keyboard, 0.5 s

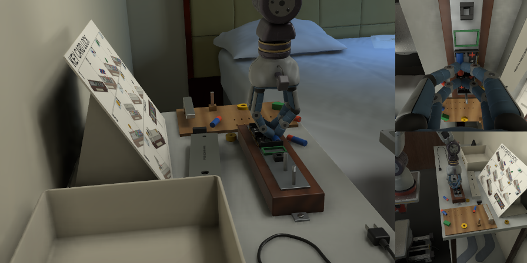R 131 339 896, -1 99 10, -100 0 -8, 0, tips 18 -7 147, 18 7 147, -18 7 147, -18 -7 147. Camera 1205, -2 36 93, 100 5 0

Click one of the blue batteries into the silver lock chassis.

> f12 w1 thumb 0 3 -2 index 0 -7 -4 middle 0 -6 -4 ring 0 5 -4
